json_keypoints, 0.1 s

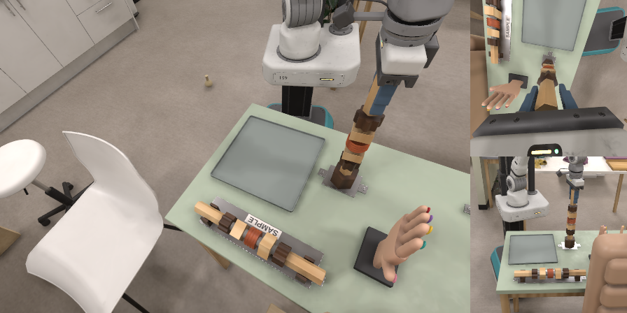R 568 172 309, 0 0 -100, -100 3 0, 42. Camera 951 47 656, -52 -24 -82, -23 96 -14
{"arm": {"points": [568.6, 172.3, 428.9, 599.2, 171.2, 308.8, 537.4, 173.2, 309.0]}}

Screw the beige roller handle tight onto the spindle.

{"arm": {"points": [567.8, 172.0, 429.6, 594.7, 186.5, 309.5, 540.4, 156.9, 309.7]}}
